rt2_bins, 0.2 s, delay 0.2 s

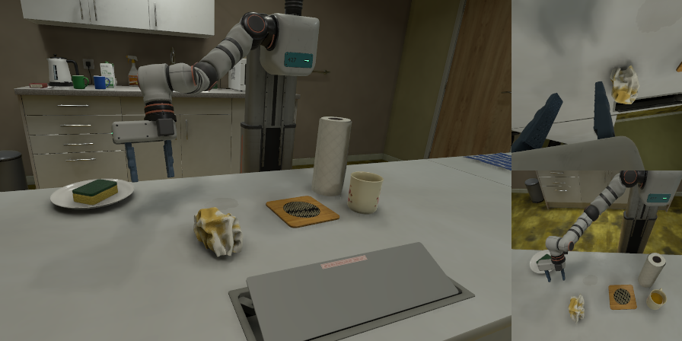R 463 -507 120, 33 5 -94, -15 99 0, 65. Camera 1125 -567 346, -88 36 -32, 37 93 5

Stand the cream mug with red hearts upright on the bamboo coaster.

0 142 153 128 131 121 155 104
